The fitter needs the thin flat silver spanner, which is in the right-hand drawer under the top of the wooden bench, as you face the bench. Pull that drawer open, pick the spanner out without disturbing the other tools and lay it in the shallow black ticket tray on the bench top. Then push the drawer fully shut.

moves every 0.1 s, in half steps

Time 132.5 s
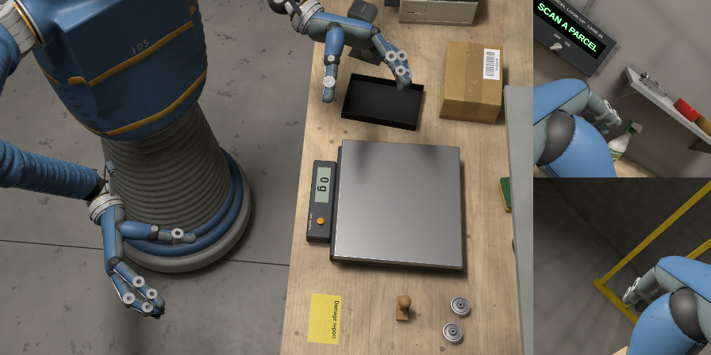C559 R427868409592520466468489406153t526483696i537667699m507668700r478668694e334772440 L544825504517532407402505483154t526517696i537333699m507332700r478331694e526744639

R499496501t500501500i500499500m500499500r500499500 L499496501
R504504507501498499500t500509502i500491501m500491500r500491500
R515518513504496499500t500511502i500488501m500488500r500488500
R530538524509494497500t500516501i500486501m500488500r500488500 L497498503
R544554533510492496500i500488500m500488500r500488500
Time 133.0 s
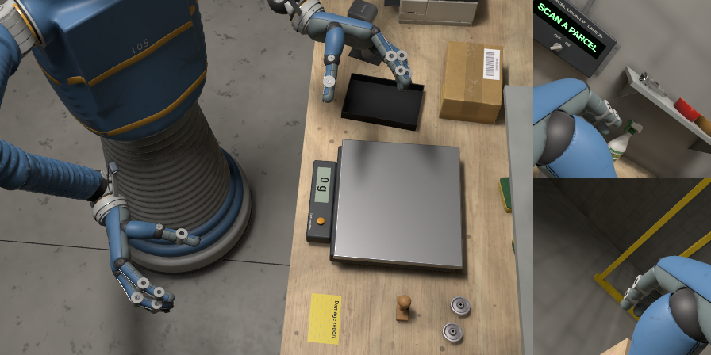C559 R431872411593520469470492405129t527498699i537652700m507655700r478655694e336774439 L544825504517532407402504483154t526517696i537333699m507332700r478331694e526744639

R552566541516492493500t500509499i500489500m500488500r500488500
R556570548520492492500t500510500i500489500m500488500r500488500
R555572553526492492500t500512500i500489500m500488500r500488500
R553572557528494492500t500512500i500489500m500488500r500488500
R551570557531496489500t500510500i500489500m500488500r500488500
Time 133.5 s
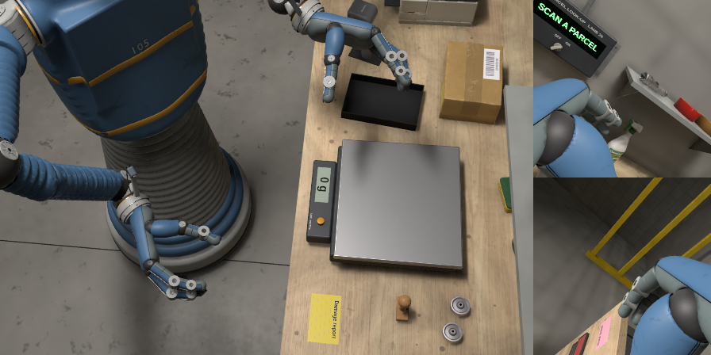C559 R444888422596517477475511404093t527515698i537633700m507635700r478635694e345789437 L544825504517532407402504483154t526517696i537333699m507332700r478331694e526744639

R546566558534498489500t500510500i500488500m500488500r500488500
R541560555535500487500t500510500i500488500m500488500r500488500
R534552551537502489500t500509500i500488500m500488500r500488500 L497496500
R528546551537504489500t500509500i500494500m500489500r500490500
R524542550537504489500t500509500i500494500m500495500r500495500
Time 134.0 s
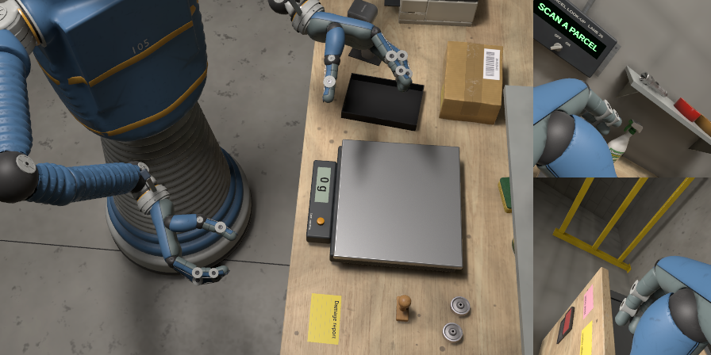C559 R453901434597513478475539411061t527529698i537617700m507616700r478617694e351802436 L544825504517532407402504483154t526517696i537333699m507332700r478331694e526744639

R524542550534504489500t500499500i500498500m500499500r500497500
R524540547534504489500t500505499i500493499m500498499
R524540547534504489500t500503500i500499500m500498500
R524540547537504489500t500507499i500496499
R524540547535504487500t501515498i500493499m500496500
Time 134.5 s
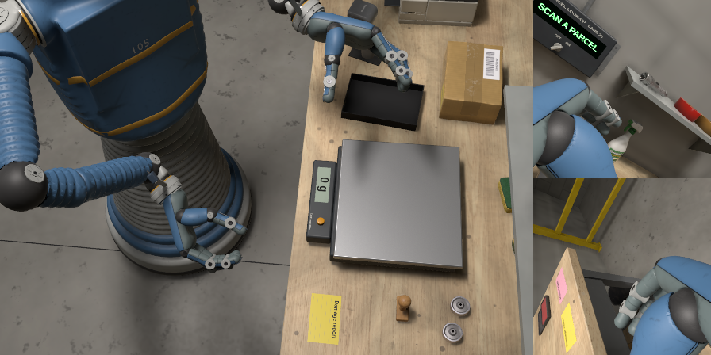C559 R459911445597510477476564427050t527536697i537611699m507614700r478615694e352812437 L544825504517532407402504483154t526517696i537333699m507332700r478331694e526744639

R524540547535504487500t500503500i500499500m500499500
R522540548535506487500t499497501i500504501m500501500
R522538548537506489500
R522540548535504490500
R522542545535502490500t500499500
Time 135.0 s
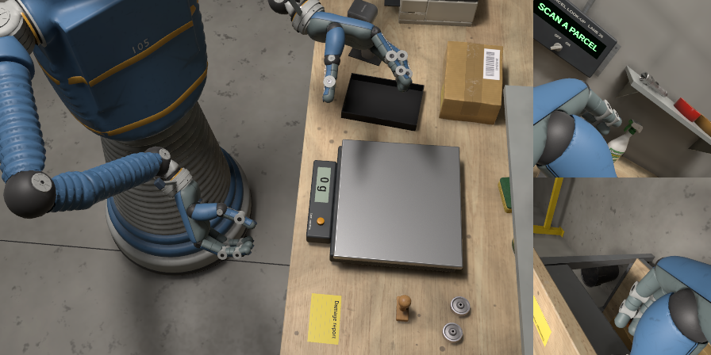C559 R465920455596507474480583449051t526536698i537613700m507614699r478615694e353822438 L544825504517532407402504483154t526517696i537333699m507332700r478331694e526744639

R525544545535502490500
R527544544537500492500
R528546540537498495500
R528546537538496496500
R528550534538494499500
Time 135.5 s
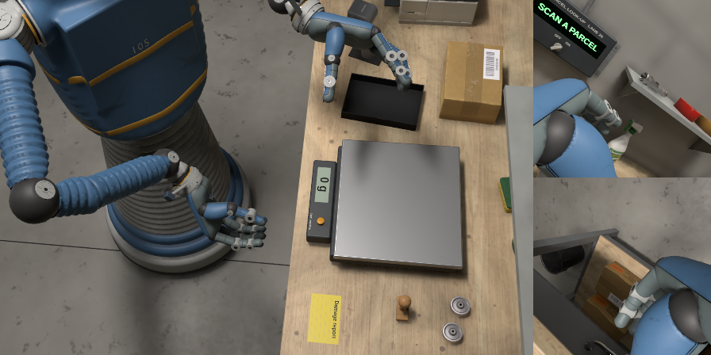C559 R473932465596508475485596475052t526536698i537613700m507614699r478615694e353831439 L544825504517532407402504483154t526517696i537333699m507332700r478331694e526743639

R530550530538490502500
R530552527535488504500
R528546523533486504500
R523540517525488506500
R514528511520490506500
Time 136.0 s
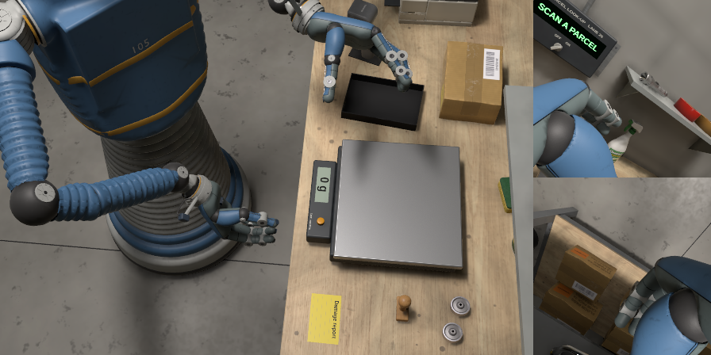C559 R480943471598515485484599499052t526536698i537613700m507614699r478615694e352834439 L544825504517532407402504483154t526517696i537333699m507332700r478331694e526743639

R506516506513492504500
R500504503
hold
hold
hold
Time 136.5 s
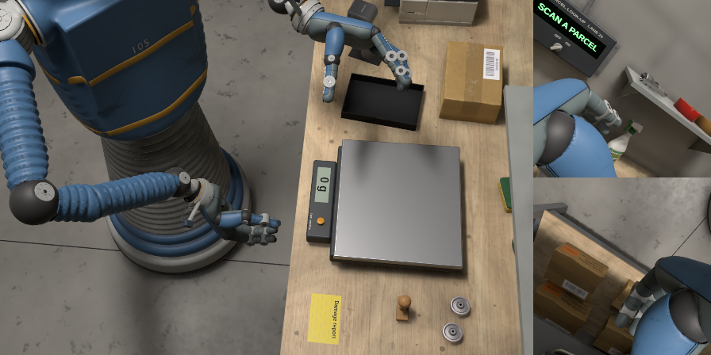C559 R480945471598517488483599503052t526536698i537613700m507614699r478615694e352833439 L544825504517532407402504483154t526517696i537333699m507332700r478331694e526743639

hold
hold
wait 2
R516494485t500505500i500494500m500495500r500495500
R537490469t500512500i500488500m500488500r500488500
R567488451t500502500i500498500m500499500r500494500e557468512
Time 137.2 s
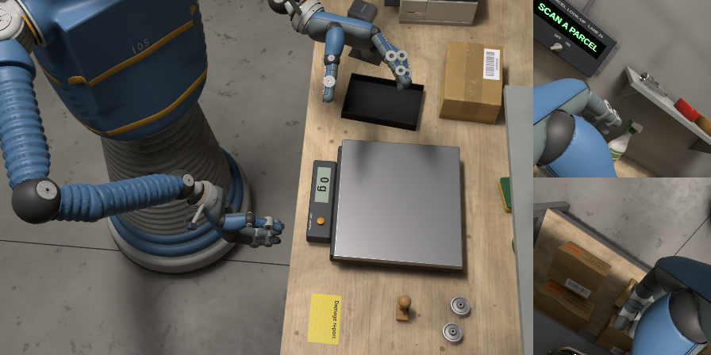C559 R485944468598517488483599502036t526544698i537605700m507606700r478607694e354832439 L544825504517532407402504483154t526517696i537333699m507332700r478331694e526744639

R579488447499500501500t501509498i500495498m500498499r500494500e571466517
R578490457t500503500i500497500m500496500r500497500e576474523
R567490473t500502500i500496500m500496500e568480523
R552494490t499501501i500498501m500496500
R542496495t500505499i500497499
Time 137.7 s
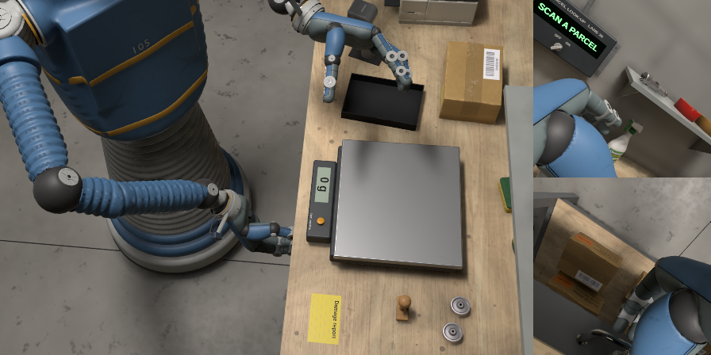C559 R501943461598517488483599502030t526547698i537602700m507604699r478603694e366827443 L544825504517532407402504483154t526517696i537333699m507332700r478331694e526743639

R525496497t501515497i500492498m500496499
Rt500502500i500498500m500499500
Rt500505499i500497500m500498500
Rt499496502i500500501m500497501r500496500
Rt500499502i500497501m500496501r500495500
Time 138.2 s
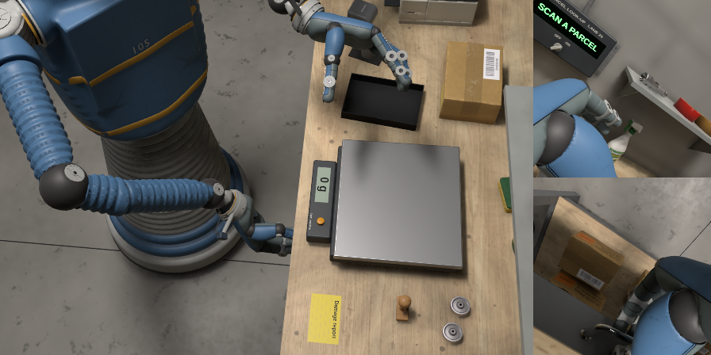C559 R503943460598517488483598502018t527554697i537597699m507600700r478601694e370826444 L544825504517532407402504483154t526517696i537333699m507332700r478331694e526743639

Rt500499501m500496500r500495500
R499498501t500504500i500495500m500495500r500495500
Rt500505500i500494500m500495500r500495500
Ri500494500m500495500r500495500
Rt500504500i500494500m500495500r500495500
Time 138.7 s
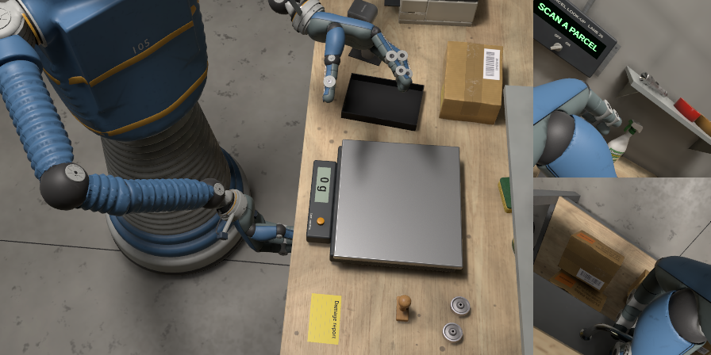C559 R504943460598517488483598502007t527558698i537590700m507592700r478593694e370826445 L544825504517532407402504483154t526517696i537333699m507332700r478331694e526743639

Rt500504500i500494500m500495500r500495500
Rt500504500i500495500m500495500r500495500 L496496501
Rt500504500i500499499m500494500r500500499
R496494501t500505500r500501499
R484494501t500505498i500493498m500499499r500498499
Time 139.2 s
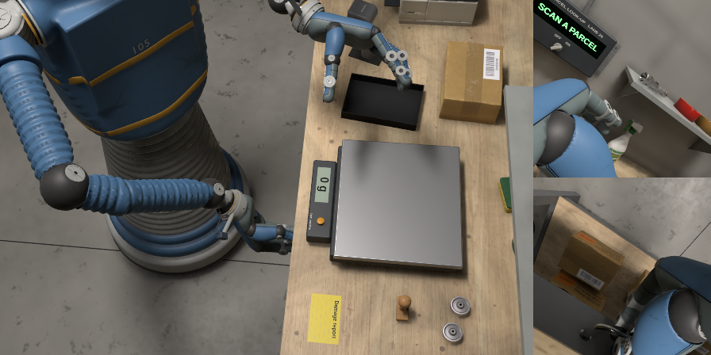C559 R503943461598517488483598502000t527564698i537587700m507584700r478591694e370827445 L544825504517532407402504483154t526517696i537333699m507332700r478331694e526743639

R470496504t501513495i500488497m500499498r500498499
R458498505t502520491i499482494m500496496r500496499
R446496508t502521492r501496498
R424496511t502522492i499481493m500494497
R401496514 L493494501
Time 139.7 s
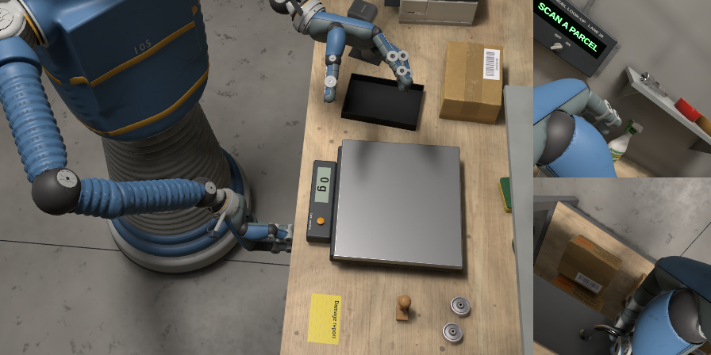C559 R496943462598518488482598501000t527565697i538586701m507585698r478591694e365827442 L544825504517532407401504483154t526517696i537333699m507332700r478331694e526743639

R380496515r500497499 L492494500
R373496516 L496496501
R368498515
R367498516
R366498518 L499498501
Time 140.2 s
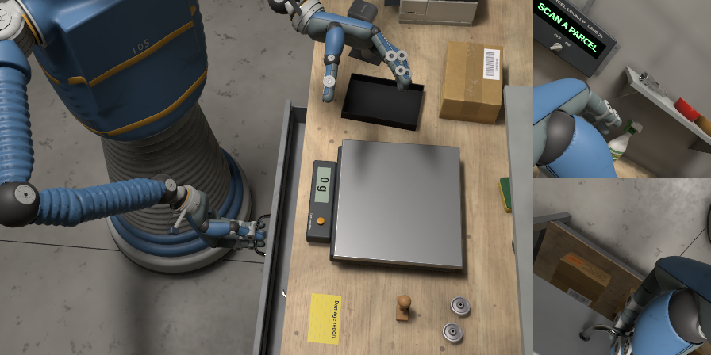C559 R468943465598518488482598502000t527565697i538586701m507584699r478591694e342829436 L544825504517532407401504483154t526517696i537333699m507332700r478331694e526744639

R363496518e386510489
R363496518
R363498518
R363498518 L497496500
R363496518 L499496501
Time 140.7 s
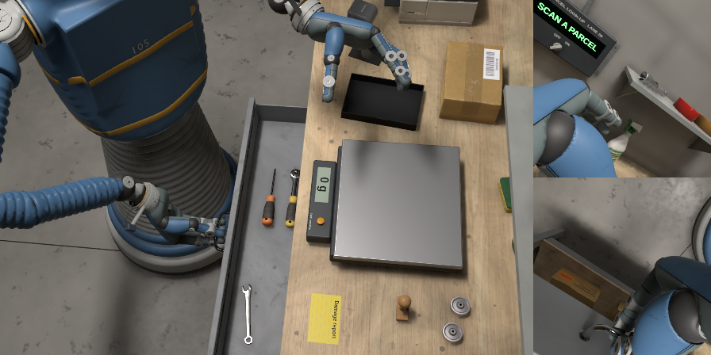C559 R440943468598518488482598502000t527565697i538586701m507584699r478591694e316831435 L544825504517532407401504484154t526517696i537333699m507332700r478331694e526744639

R368496518
R375498516
R401496514
R425496509
R458496505
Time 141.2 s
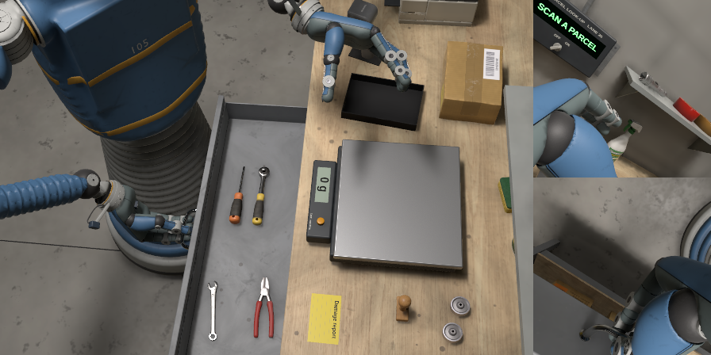C559 R417943471598518488482598502000t527566697i538586701m507584699r478591694e292831439 L543825504517532407401504483154t526517696i537333699m507332700r478331694e526744639

R482496504
hold
hold
hold
hold
Li498500500m500510500r500502500
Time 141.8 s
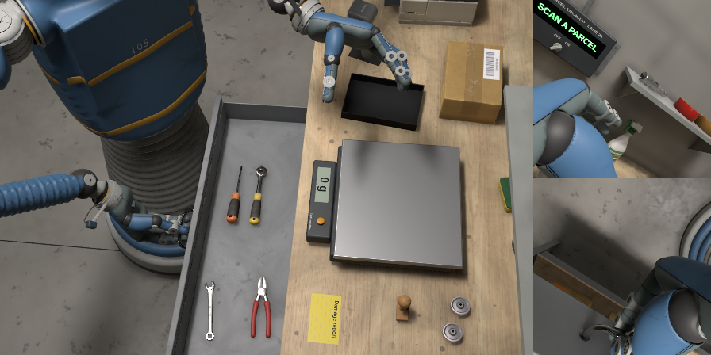C559 R416943471598517488483598502000t527566697i538586701m507584699r478591694e289831439 L544825504517532407402504483154t526517696i537333699m507333700r478331694e526744639

Li495500500m500541492r500531500
Li492500499m501579463r501581479
Li492500499m503581429r503597432
Lm504548439r503563418
Lm502515467r503520440
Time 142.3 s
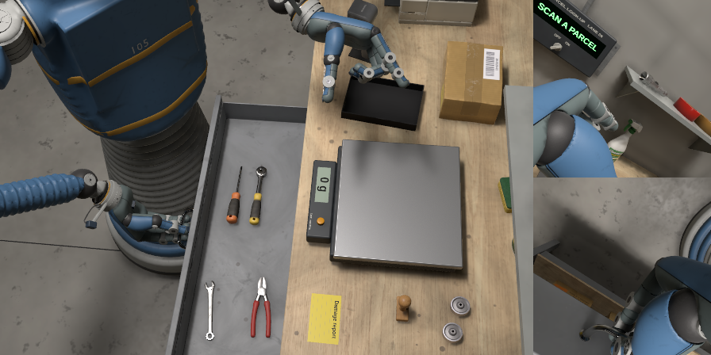C559 R416943471598517488483598502000t527566697i538586701m507584699r478591694e289831439 L544825504517532407401504483109t526518696i527337699m510428630r481436619e526744639

Lm501504489r501502482
Lm500501492r501500494
L497498500t500496501i499505501r500499497
L490508493504504501500t500488502i500513501
L480520483507510504500i500511500m500500499
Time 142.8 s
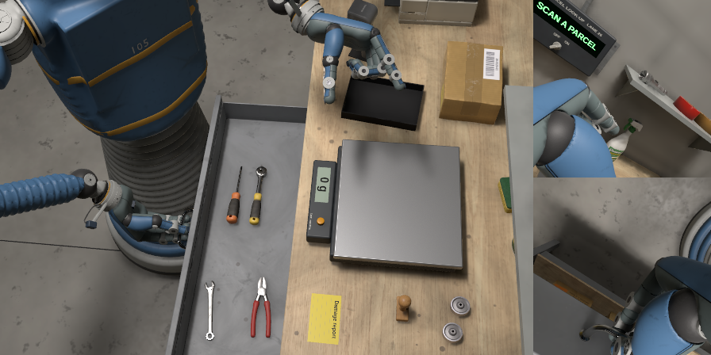C559 R416943471598518488483598502000t527566697i538586701m507584699r478591694e289831439 L543826503516533407401504485095t527509698i527348701m510430620r482435607e526744639

L469534472511516506500t500486501i500507499
L459546462514522509500t500489500i500508499
L451556453518524510500t500490500i500512500
L449562449521526510500t500491499i500512500
L447562446523528511500t500491500i500512500
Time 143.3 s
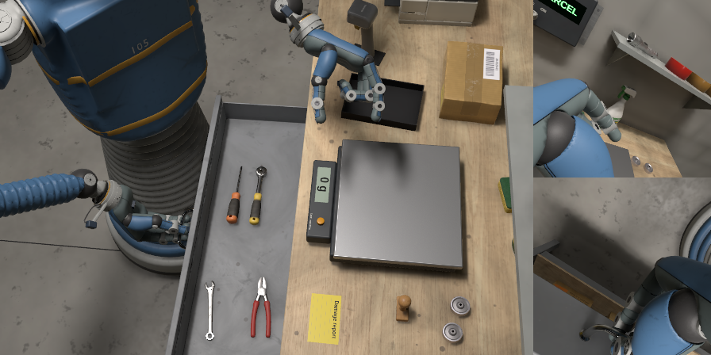C559 R416943471598518488483598502000t527566697i538586701m507584699r478591694e289831439 L533839493498545411400498501070t527492698i527364700m510430620r482435607e526743632

L447562446523528511500t500490500i500512500
L445562447523528511500t500489500i500512498
L447562449523528509500t500491500i501512491
L444562449520528506500t499491500i502512484
L444562449520526503500t500491496i503511482
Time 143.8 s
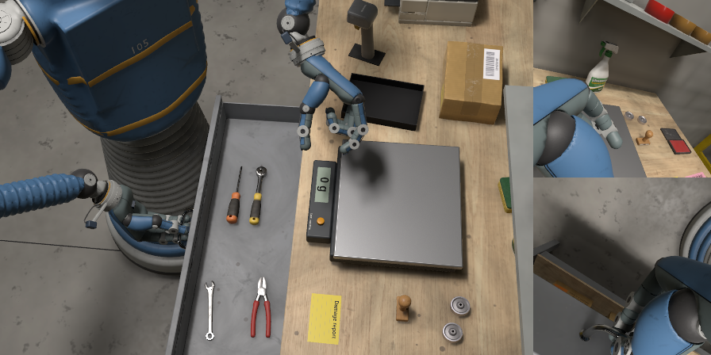C559 R416943471598518488483598502000t527566697i538586701m507584699r478591694e289831439 L520854480476558422403489522044t526477698i529385687m510430620r482435607e524742620

L441564449520524500500t501490490i503510488
L439560447520524497500t503489483i502509495
L437562447518524496500t501493487i501507499
L437560450517524492500t501493489
L435562452517524489500t500490493
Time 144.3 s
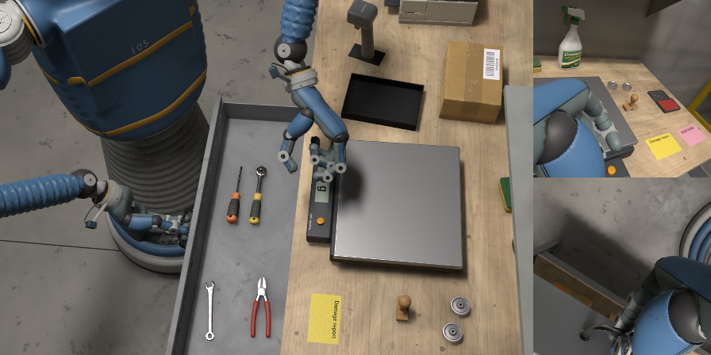C559 R416943471598517488483598502000t527566697i538586701m507584698r478591694e289831439 L506870469464569437409487538023t529462679i531397678m511430620r482435607e519743599

L434560453514522486500t501490496i500501500
L430560452513522485500t500492498
L428560453513522482500t501500500i501504499m500500498r500500498
L427560454513522479500t500498500i500501500m500500499r500501500
L428558453513522479500m500500501r500500501
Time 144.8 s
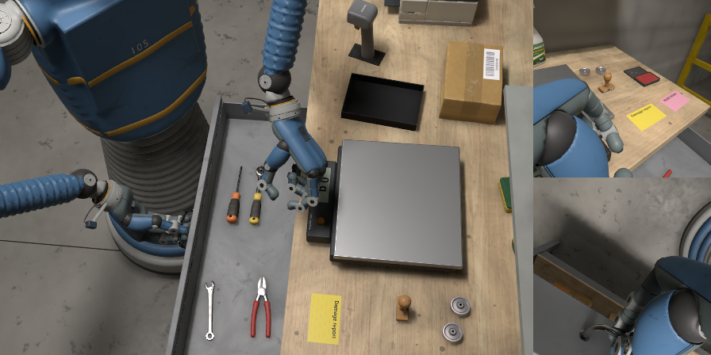C559 R416943471598517488483598502000t527566697i538586701m507584699r478591694e289831439 L490885458464580452416493553014t530454676i532399678m511430619r482436606e507745576

L427560454511522480500m500500501r500500501
L428558453511522480500
L428560456511522480500
L428560456510522479500
L430562457510522479500
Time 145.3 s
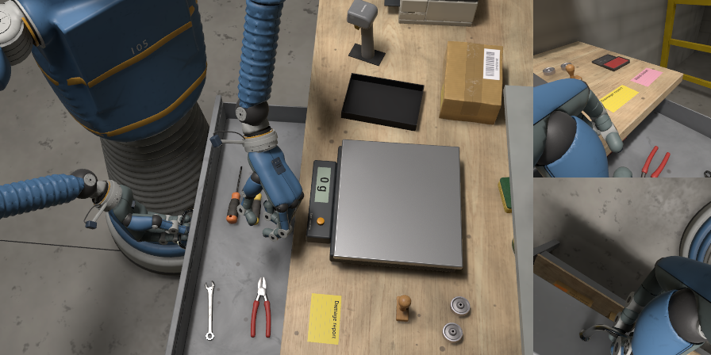C559 R416943471598517488483598502000t527566697i538586701m507584699r478591694e290831439 L474900448469589466426499567013t529452676i532398678m511430620r482435607e488750554

L431566459510524479500
L432570460510524482500
L435572463510524482500e430566432
L435574466509524483500e456576442
L439574467509524483500e478584452
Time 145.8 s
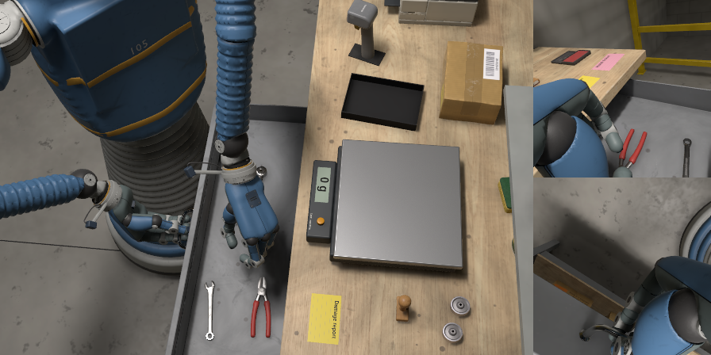C559 R416943471598517488483598502000t527566697i538586701m507584699r478591694e290831439 L460917439476595481441501580013t529452676i532398678m511430620r482435607e471761539

L439578470507526484500e490592456
L442580473507526487500e495596460
L445576476506524489500e496594465
L455566477506520489500e496588470
L463550483503516492500e497574477
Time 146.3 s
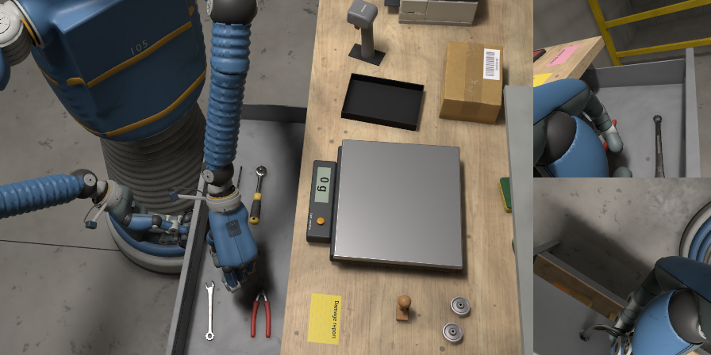C559 R416943471598518488483598502000t527566697i538586701m507584699r478591694e290831439 L448935433483598492457499590013t529452676i532398678m511430620r482435607e468779531

L473534490501512493500e503558486
L484518496e507540493
Le507526496
Rt503522492i498481493m501495498
hold
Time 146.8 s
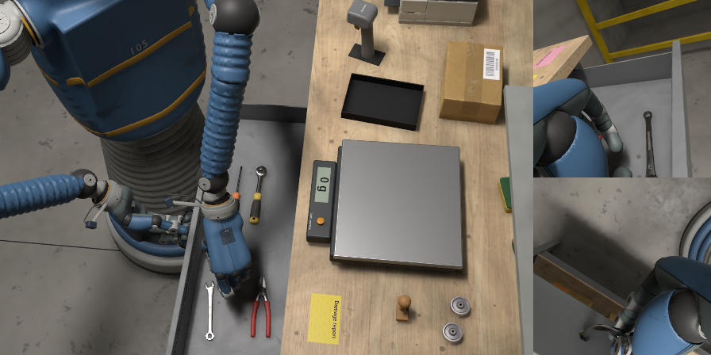C559 R416943471598517488483598502000t527566697i538586701m507584699r478591694e290831439 L446939432485599493460500592013t529452676i532398678m511430620r482435607e469785529

hold
hold
hold
L503496506
L501494507
hold
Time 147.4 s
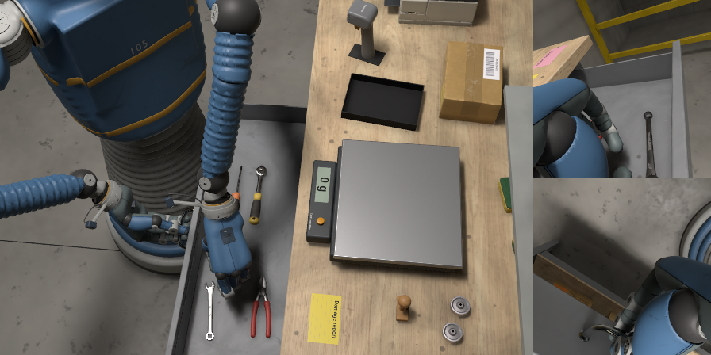C559 R416943471598517488483598502000t527565697i538586701m507584699r478591694e290831439 L446939432484599493460500592013t529452676i532398678m511430620r482435607e470785530

L500494506
hold
R499496501
hold
L499498501501504501500
L494502494503512503500e503520497
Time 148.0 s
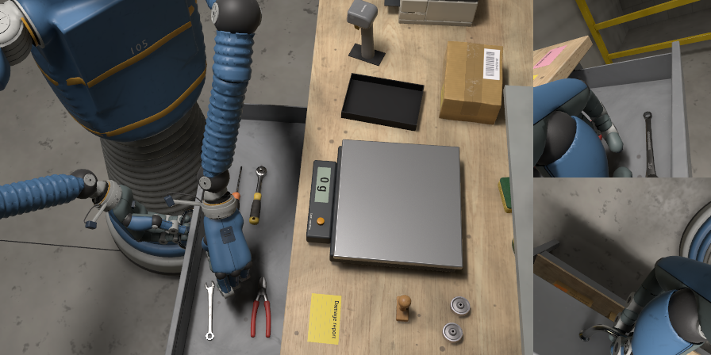C559 R416943471598517488483598502000t527565697i538586701m507584699r478591694e290831439 L446938432484598494462500592013t529452676i532398678m511430620r482435607e470785530

L489506486506520506500e499530493
L483512477507528510500e473534484
L480512474508532511500e444532477
L482508479507530510500
L483502483504522507500
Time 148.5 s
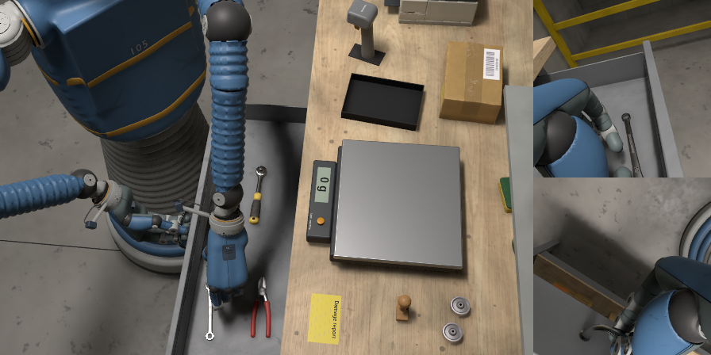C559 R416943471598517488483598502000t527565697i538586701m507584699r478591694e290831439 L441941428476597505483490598013t529452676i532398678m511430620r482435607e464790527

L487500487503518506500e480538489
L489502489504516504500e492544491
L487508484506520506500e497562491
L480516477507528510500e499594490
L480534477507528510500e500618492
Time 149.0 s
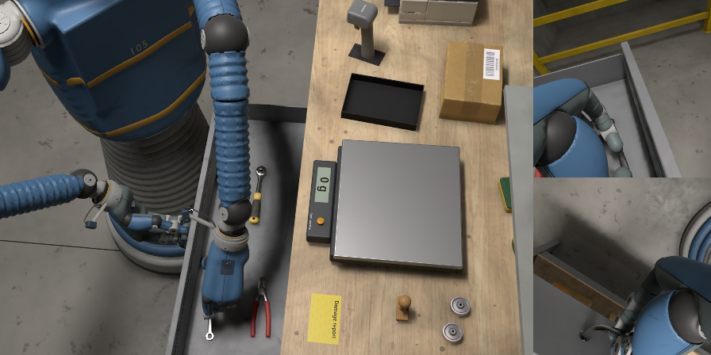C559 R416943471598518488483598502000t527565697i538586701m507584699r478591694e290831439 L437944423472595516502484599013t529452676i532398678m511430620r482435607e462799525

L486558486503520506500e503632494
L494568497500508503500
L499558501
L504534501494498500500
L510514501
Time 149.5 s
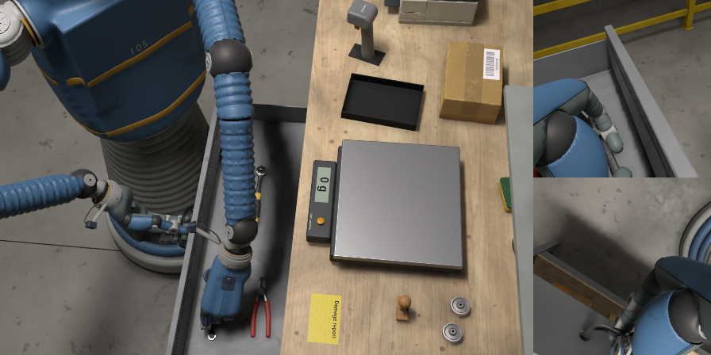C559 R416943471598518488483598502000t527565697i538586701m507584699r478591694e290831439 L436955422471594519509483598012t529452676i532400677m511430620r482435607e462819525

L521504504e516534504
L535504502i499498501
L544504502i499497501
L544504502i499497502
L533504504i499497502
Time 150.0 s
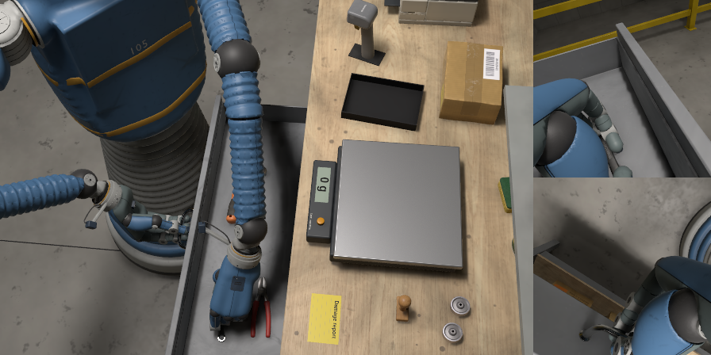C559 R416943471598517488483598502000t527565697i538586701m507584699r478591694e290831439 L443955421472594518509484598011t530452676i532399677m511430620r482435607e467821527

Lt499501500i499496502
hold
Li499496502
Rt504522492m500496498
Li499495503
L504492507t499501501
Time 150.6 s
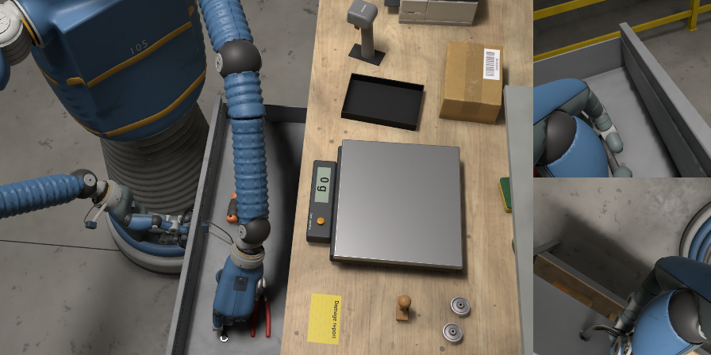C559 R416943471598517488483598502000t527565697i538586701m507584699r478591694e290831439 L444955420472594518509484598012t530452676i532399678m511430620r482435607e468822527

L504472507500496500500i498495503
L504462504499486501500
L504466499494472500500i499500500
L501482496493462501500t500499499i500503498
L503492494490456501500i501503498
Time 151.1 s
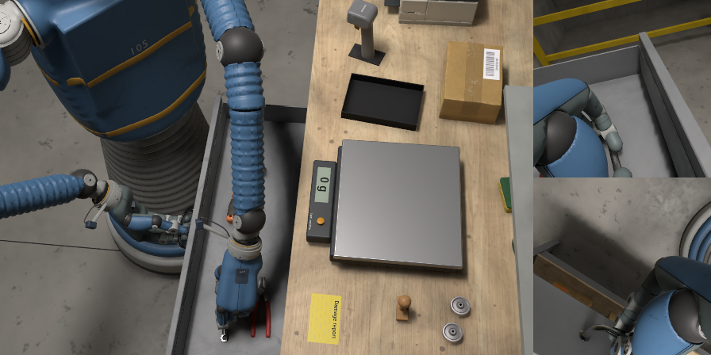C559 R416943471598517488483598502000t527565697i538586701m507584699r478591694e290831439 L445950419469595509491488599014t529452676i531396679m511430619r482435607e469811527

L501496493490456501500t501499500
L504494493489456500500
L504496493489456500500
L503496494489456500500
L503496494490456501500e460504488
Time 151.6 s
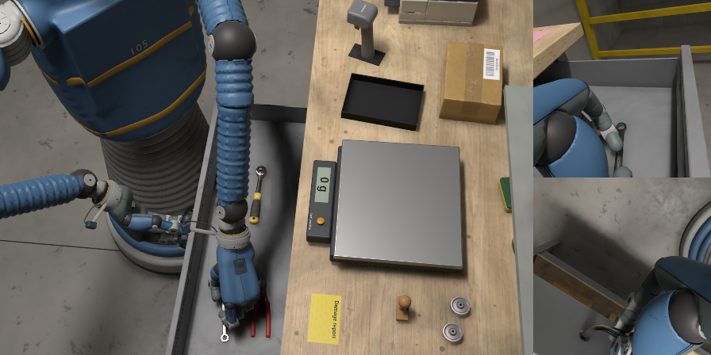C559 R416943471598517488483598502000t527565697i538586701m507584699r478591694e290831439 L446950415469594488457497590013t530452676i532397679m511430619r482435607e466805526

L504496496492456500500e469510491
L504500499494456500500e483522494
L503502503494456500500e490530496
L501502504496456501500e503538500
L501500507496456501500e508548500
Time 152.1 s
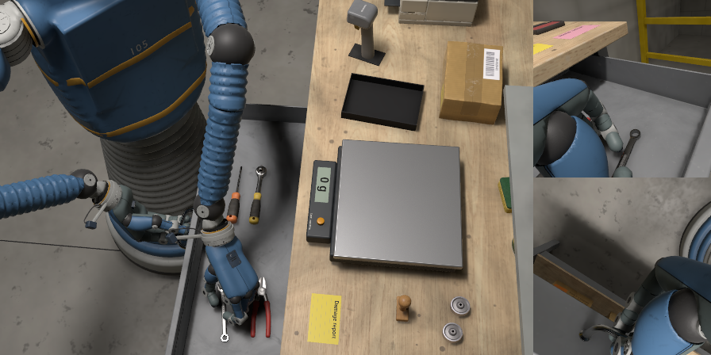C559 R416943471598517488483598502000t527565697i538586701m507584699r478591694e290831439 L447950413475593473428501570013t530452676i532397679m511430619r482435607e465807525

L501500507496454501500e516560504
L500502508496454504500e518568507
L501502507496454504500e513576507
L500502506496456504500e508586509
L500500503496456504500e497586508
